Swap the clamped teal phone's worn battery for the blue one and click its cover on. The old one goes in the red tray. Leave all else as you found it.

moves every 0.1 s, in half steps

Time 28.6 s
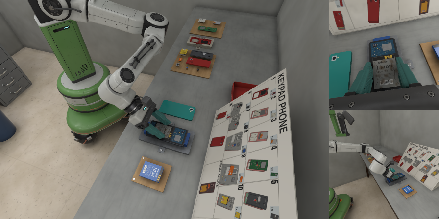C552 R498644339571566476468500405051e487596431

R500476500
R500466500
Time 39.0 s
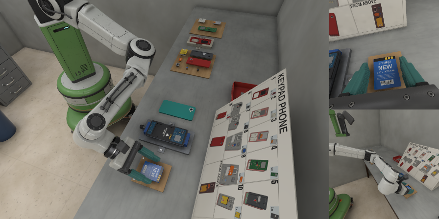C552 R489648303579556474468500405065e475603395

hold
R498498501500500500460
R500498500500500500460
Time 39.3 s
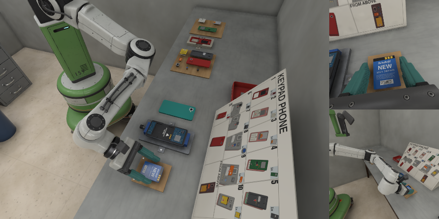C552 R489648303579556474468500405065e475603395

R500498500500500500460
hold
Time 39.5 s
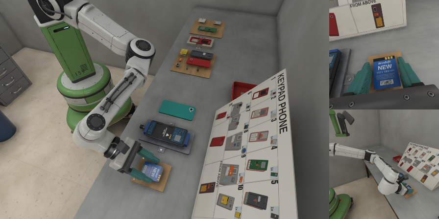C552 R489648303579556474468500405052e475603395

R500500500500500500460
R500500500500500500490
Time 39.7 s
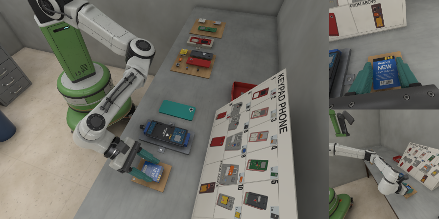C552 R489648303579556474468500405051e475603395

R500496500500500500490
R500484500500500500490
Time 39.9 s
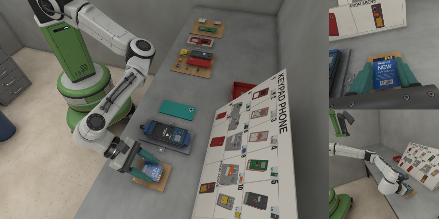C552 R489647303579556474468500405051e475603395

R500470500
R500460500
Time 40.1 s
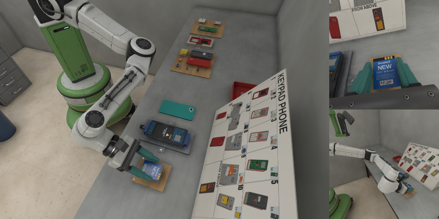C552 R489644303579556473468500405051e475601395

R500460500
R501474502
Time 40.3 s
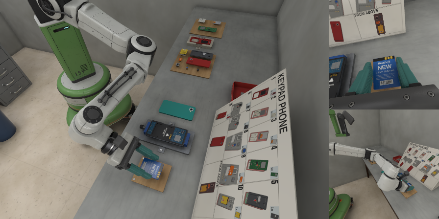C552 R489640303579556473468500405051e476599395

hold
R498498501
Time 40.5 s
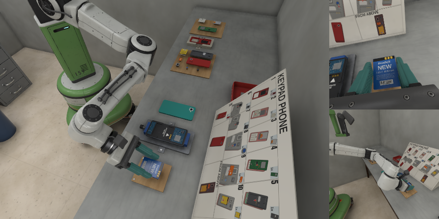C552 R489639303579556474468500405051e476599395

hold
hold
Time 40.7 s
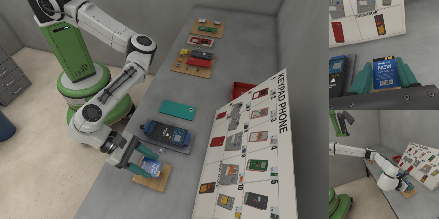C552 R489639303579556474468500405051e476599395

R506500528498500501500
R515500559499500503500
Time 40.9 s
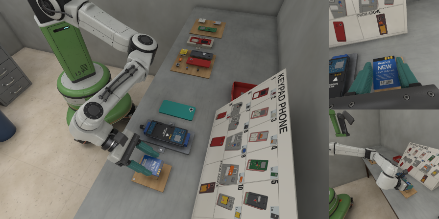C552 R490640307578556473468500405051e477599397

R520500586500500504500
R522500598498500505500
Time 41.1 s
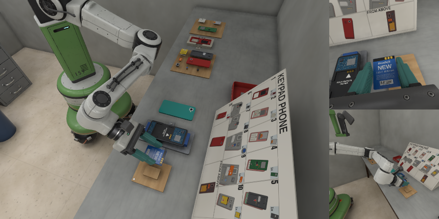C552 R492639316577557473468499405051e481600405

R525500605498500505500
R524500604499498507500
